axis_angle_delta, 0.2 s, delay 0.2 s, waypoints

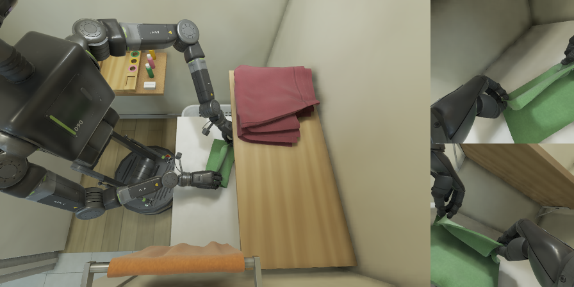R 521 27 75, 59 32 -74, 74 14 65, 0, tips 16 39 126, 23 51 126, 4 49 126, -13 47 122, -28 49 109. L 520 209 71, 7 -13 -99, -100 3 -7, 0, tips 15 -45 123, 24 -58 126, 5 -46 121, -10 -43 56, -22 -42 51. Base. Camera 551 -192 987, -10 38 -92, 95 31 3

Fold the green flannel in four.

right position: -3.2 -0.2 -2.0; rotation: -0.04 -0.90 -0.43 2.2; thumb: 0.3 3.3 -1.6; index: -0.4 -1.8 -0.8; middle: 0.1 -1.0 -0.6; ring: 0.0 0.0 0.0; little: 0.0 0.0 0.0
left position: -2.6 -0.2 -1.3; rotation: 0.22 0.97 -0.11 9.0; thumb: 0.4 -1.8 -0.9; index: -0.3 1.6 -0.6; middle: 0.0 0.2 -0.1; ring: 0.0 0.0 0.0; little: 0.0 0.0 0.0
base: 0.0 0.0 0.0
